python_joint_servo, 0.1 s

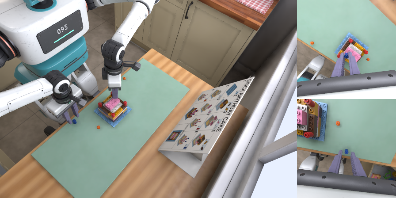R joints 115 47 -116 136 -84 73 84, 306 -175 57, 0 0 -100, 0 -100 0, 30. L joints 114 13 -106 100 -68 77 123, 394 4 119, 0 0 -100, 67 -75 0, 14. Torso joints 273. Base. Camera 723 -365 866, -22 50 -84, 82 56 12
right.servo_j([2.001, 0.828, -2.033, 2.374, -1.460, 1.277, 1.461])
right.gripper.move(0.030)
left.servo_j([1.997, 0.228, -1.848, 1.752, -1.184, 1.338, 2.149])
left.gripper.move(0.014)
torso.move(0.273)
base.move(0.000, 0.000, 0.000)

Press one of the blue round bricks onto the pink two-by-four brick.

right.servo_j([2.002, 0.827, -2.032, 2.374, -1.459, 1.277, 1.464])
left.servo_j([1.995, 0.228, -1.848, 1.752, -1.185, 1.335, 2.148])
left.gripper.move(0.000)
